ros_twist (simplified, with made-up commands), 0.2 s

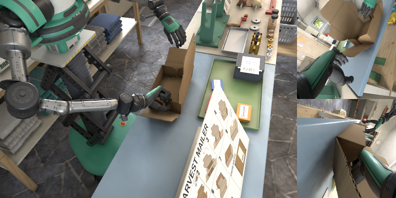R 558 -105 47, 88 19 -44, -22 97 -2, 0, tips 19 38 104, 19 52 109, 6 46 63, -10 43 56, -22 42 51. L 444 270 83, 27 1 -96, -77 60 -21, 50, tips 15 -14 125, 21 -79 126, 4 -79 125, -13 -80 122, -28 -82 110. Base. Camera 778 -721 784, -32 61 -73, 92 39 -9

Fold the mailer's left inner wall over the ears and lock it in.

right_twist: {linear: {x: 0.000, y: 0.000, z: 0.000}, angular: {x: 0.00, y: 0.00, z: 0.00}}
right_gripper: {position: 0.000}
right_thumb: {thumb_x: 0.000, thumb_y: 0.000, thumb_z: 0.000}
right_index: {index_x: 0.000, index_y: 0.000, index_z: 0.000}
right_middle: {middle_x: 0.000, middle_y: 0.000, middle_z: 0.000}
right_ring: {ring_x: 0.000, ring_y: 0.000, ring_z: 0.000}
right_little: {little_x: 0.000, little_y: 0.000, little_z: 0.000}
left_twist: {linear: {x: 0.018, y: -0.059, z: 0.013}, angular: {x: 0.14, y: -0.14, z: -0.35}}
left_gripper: {position: 0.050}
left_thumb: {thumb_x: 0.000, thumb_y: 0.000, thumb_z: 0.000}
left_index: {index_x: 0.000, index_y: 0.000, index_z: 0.000}
left_middle: {middle_x: 0.000, middle_y: 0.000, middle_z: 0.000}
left_ring: {ring_x: 0.000, ring_y: 0.000, ring_z: 0.000}
left_little: {little_x: 0.000, little_y: 0.000, little_z: 0.000}
cmd_vel: {linear: {x: 0.000, y: 0.000}, angular: {z: 0.00}}
